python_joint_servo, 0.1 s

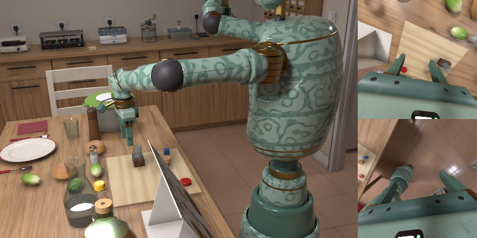R joints 106 -22 66 102 10 153 31, 400 -405 1223, 0 0 -100, 0 -100 0, 110. L joints 102 54 -111 91 119 -89 109, 503 337 968, -1 1 -100, 72 -69 -1, 62. Torso joints 362. Base. Camera -171 1391 1533, 38 -85 -37, -92 -40 -3
right.servo_j([1.844, -0.382, 1.153, 1.775, 0.179, 2.663, 0.538])
right.gripper.move(0.110)
left.servo_j([1.783, 0.934, -1.938, 1.591, 2.083, -1.550, 1.900])
left.gripper.move(0.062)
torso.move(0.362)
base.move(0.000, 0.000, 0.000)

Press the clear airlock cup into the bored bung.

right.servo_j([1.845, -0.382, 1.154, 1.775, 0.178, 2.663, 0.537])
left.servo_j([1.722, 0.788, -1.923, 1.513, 2.056, -1.501, 1.918])
